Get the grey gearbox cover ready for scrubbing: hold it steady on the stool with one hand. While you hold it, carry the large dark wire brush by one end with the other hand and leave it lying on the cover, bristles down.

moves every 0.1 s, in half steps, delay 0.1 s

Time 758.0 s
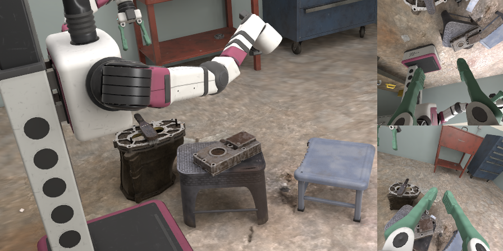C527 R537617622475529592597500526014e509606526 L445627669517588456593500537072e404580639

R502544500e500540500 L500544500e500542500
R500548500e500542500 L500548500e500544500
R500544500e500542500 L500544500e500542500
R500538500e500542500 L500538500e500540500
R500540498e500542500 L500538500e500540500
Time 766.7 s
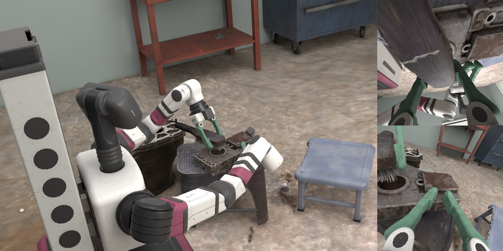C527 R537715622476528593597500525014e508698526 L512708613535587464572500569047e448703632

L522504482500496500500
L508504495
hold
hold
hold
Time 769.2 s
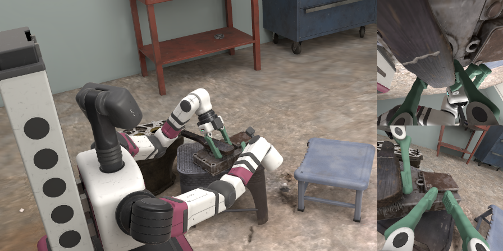C527 R537715622476528593597500525014e508698526 L516716610534587466571500571050e452711627

L500504500
hold
hold
L500498502
L500474500498500498500
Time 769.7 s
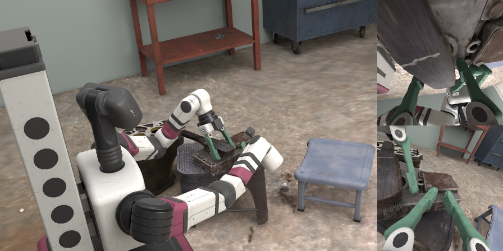C527 R537715622476528593597500525014e508698526 L516716610535587466571500571070e452711627

L500446502495500494500
L495428507491500493500
R502512498 L485424514489500491510
R503490492 L470432523489500491500
R508462483496500500526 L459446532489500491500
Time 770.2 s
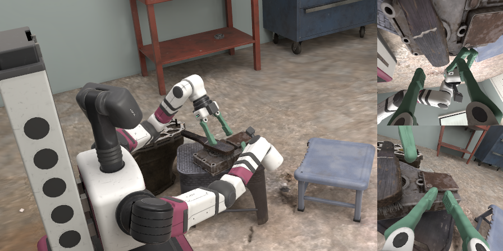C527 R537714621475529593597500526014e508699525 L512698613541582460570500571071e444694637

R513442467 L459454530489500491500
R517448452 L466462526491500493500
R519460450 L481480514496500496500
R518468456
R510482475 L498502500
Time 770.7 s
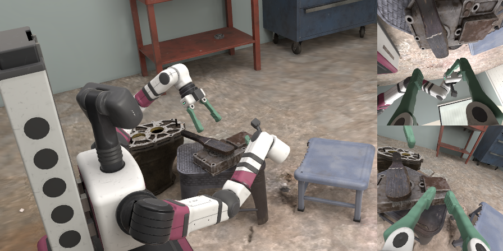C527 R542701610476530592597500525029e510704520 L505689619545578456570500571080e429681642

hold
hold
R500500500 L500500500
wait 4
L500498498
hold
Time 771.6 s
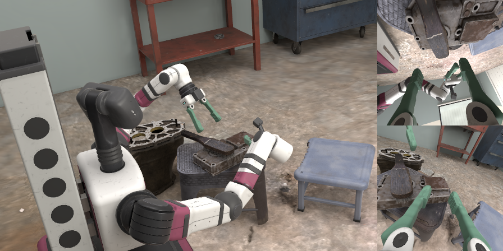C527 R542701609475529592597500526040e511704519 L505689618545578456570500571080e429681642

hold
hold
hold
hold
hold
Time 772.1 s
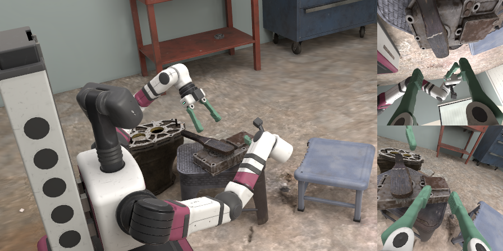C527 R542701609475529592597500526040e511704519 L505689618545578456570500571080e429681642

hold
hold
hold
hold
hold
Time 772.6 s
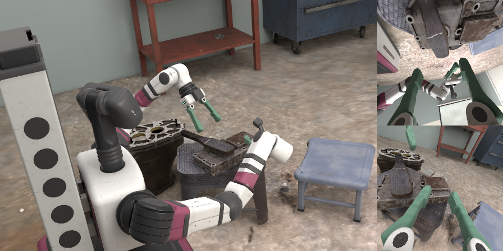C527 R542701609475529592597500526040e511704519 L505689618545578456570500571080e429681642

done
